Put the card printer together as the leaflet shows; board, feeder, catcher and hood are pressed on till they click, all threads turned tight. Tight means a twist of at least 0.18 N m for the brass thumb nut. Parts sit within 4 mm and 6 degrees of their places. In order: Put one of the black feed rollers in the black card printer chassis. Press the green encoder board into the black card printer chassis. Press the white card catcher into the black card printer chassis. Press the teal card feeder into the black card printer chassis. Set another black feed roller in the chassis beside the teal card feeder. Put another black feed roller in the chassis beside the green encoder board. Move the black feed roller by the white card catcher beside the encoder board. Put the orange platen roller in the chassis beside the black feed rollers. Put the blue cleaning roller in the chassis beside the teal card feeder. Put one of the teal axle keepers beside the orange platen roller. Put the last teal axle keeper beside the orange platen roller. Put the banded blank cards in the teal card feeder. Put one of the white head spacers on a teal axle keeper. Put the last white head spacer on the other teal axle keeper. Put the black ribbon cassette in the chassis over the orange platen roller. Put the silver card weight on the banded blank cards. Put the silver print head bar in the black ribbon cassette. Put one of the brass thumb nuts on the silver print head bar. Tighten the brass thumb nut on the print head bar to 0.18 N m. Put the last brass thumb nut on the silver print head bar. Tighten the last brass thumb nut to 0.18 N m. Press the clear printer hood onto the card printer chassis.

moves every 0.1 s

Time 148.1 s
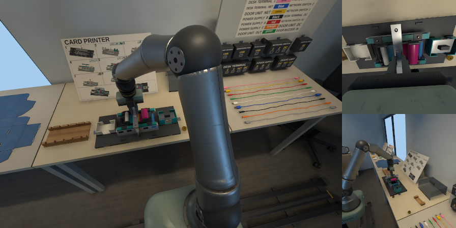C551 R455640367500600500598500521014e511535314 E489550

R500507500e499503503
R500508500e498502503
R500508500e498502503
R500507500e499502503
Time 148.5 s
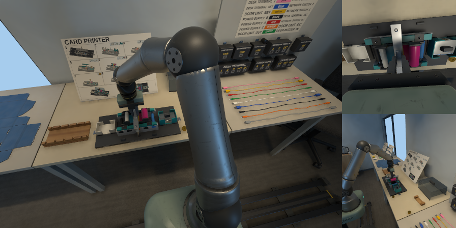C551 R454643367500600500598500521014e511536315 E489550

Re500501501
hold
hold
R500500500500500501510
R500500500500500501509
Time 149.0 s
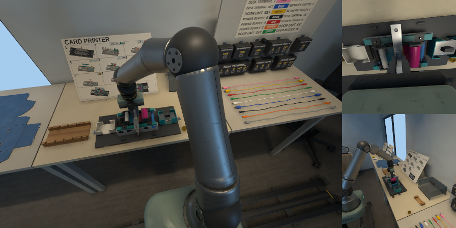C551 R455644367500600500598500521024e511536316 E489550

hold
hold
R500496500
R500488500
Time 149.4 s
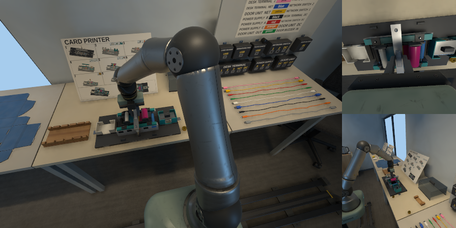C551 R455644367500600500598500521023e511536315 E489550

R510484502500498500500
R528484504500495499500
R545491507500492500517
R555502509500490500500
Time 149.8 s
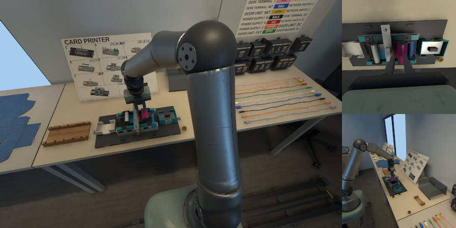C551 R466638369500600500596500528037e518532311 E489550

R560509511500489500500
R561510511499488500500
R561510510500488499500
R561510511500488499500
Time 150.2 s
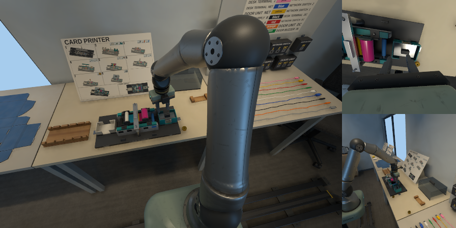C551 R493642374500600500589500545040e529530310 E489550

R561509510500488500500
R561510510500489500500
R560510510500489500500
R560510511500488500500
